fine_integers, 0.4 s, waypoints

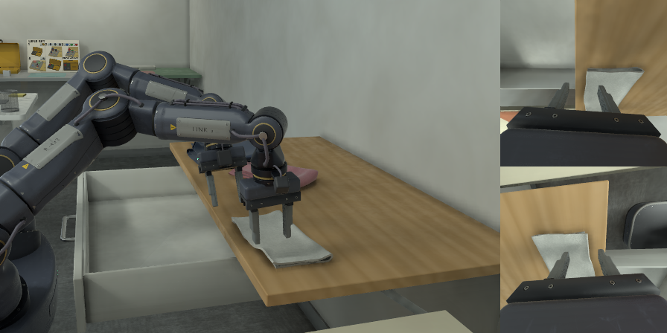R 606 -182 933, 10 6 -99, -99 0 -10, 55. L 574 38 931, 8 -41 -91, 100 -2 9, 55. Base. Camera 267 -1079 1354, 29 91 -28, 95 -30 3
60575,-18174,93309,-21461,21328,-409,5500,57450,3820,93131,19878,19163,-3323,5498,0,0,0

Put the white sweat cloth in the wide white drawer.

62053,-18223,91452,-21555,21486,-411,5500,59779,1319,90594,19964,19353,-3435,5498,-19,1,0
